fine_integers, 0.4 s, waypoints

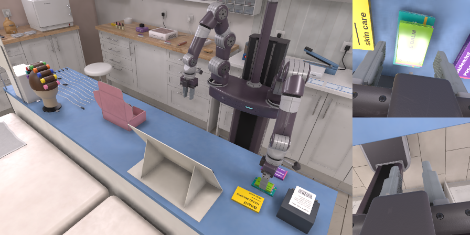R 254 -267 183, -1 0 -100, 0 -100 0, 34. L 453 315 50, 0 0 -100, -100 -1 0, 75. Base. Camera 1254 423 860, -65 -51 -57, -62 78 2
25437,-26704,18313,31391,68,-194,3393,45330,31494,4999,-22329,22049,-46,7539,0,0,0

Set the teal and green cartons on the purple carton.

25496,-26666,18305,31388,70,-208,3393,45445,31680,1250,-22339,22035,-49,7534,0,22,0
